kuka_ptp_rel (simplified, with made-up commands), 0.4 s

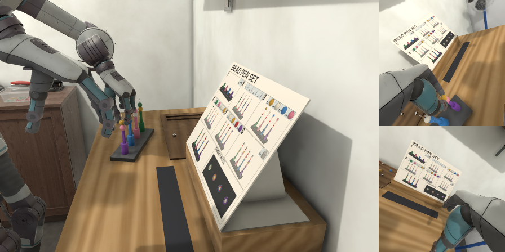R joints 67 85 -75 136 -136 60 -118, 489 -348 289, 0 0 -100, 100 0 0, 119, tips 21 -14 152, 30 130 154, 6 130 155. L joints 50 51 -74 130 25 -67 53, 477 72 147, 0 1 -100, -89 45 0, 4, tips 21 -40 153, 24 -76 155, 9 -55 81. Torso joints 566. Base. Camera 720 -845 482, -1 93 -37, 100 1 -1

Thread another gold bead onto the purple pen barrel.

L: PTP_REL {A1 -0.09, A2 -0.02, A3 -0.09, A4 -0.09, A5 -0.32, A6 0.25, A7 -0.21}
L: GRIP(4.7)
L: SET_thumb({thumb_x -1.1, thumb_y 6.5, thumb_z 1.0})
L: SET_index({index_x -0.9, index_y -6.8, index_z 1.4})
